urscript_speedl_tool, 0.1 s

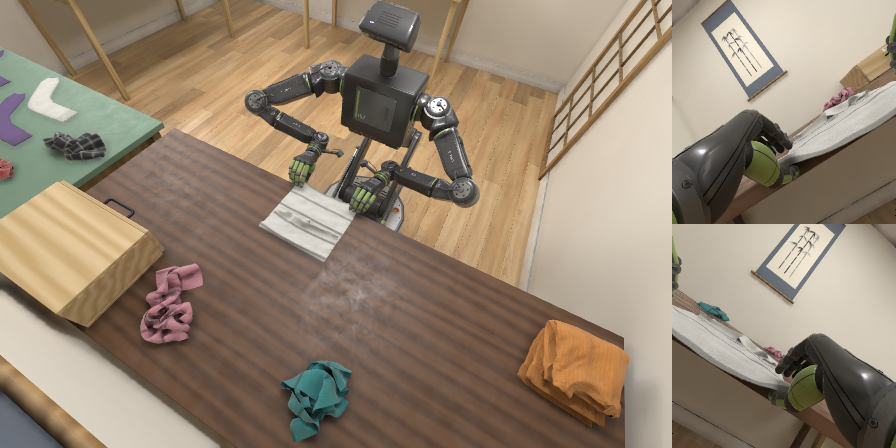R -90 870 771, -29 58 -76, -21 -81 -54, 26, tips 16 18 125, 21 57 126, 4 60 125, -12 61 122, -28 62 109. L 108 869 663, -49 58 -65, 35 82 46, 26, tips 15 -18 125, 21 -58 126, 4 -60 125, -12 -59 122, -27 -62 109. Base. Camera 886, 4 83 56, 100 -5 0

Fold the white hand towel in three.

speedl(in_tool([0.000, -0.004, -0.007, 0.00, 0.00, 0.00]), a=5) # right
rq_move(200) # right
set_thumb([0.000, 0.000, 0.000]) # right
set_index([0.000, -0.017, 0.001]) # right
set_middle([0.000, -0.015, 0.000]) # right
set_ring([0.000, -0.015, 0.000]) # right
set_little([-0.001, -0.015, 0.000]) # right
speedl(in_tool([-0.007, 0.005, -0.002, 0.00, 0.00, 0.00]), a=5) # left
rq_move(200) # left
set_thumb([0.000, 0.000, 0.000]) # left
set_index([0.000, 0.018, 0.001]) # left
set_middle([0.000, 0.000, 0.000]) # left
set_ring([0.000, 0.019, 0.000]) # left
set_little([0.000, 0.016, 0.000]) # left
set_base([0.000, 0.000, 0.00])
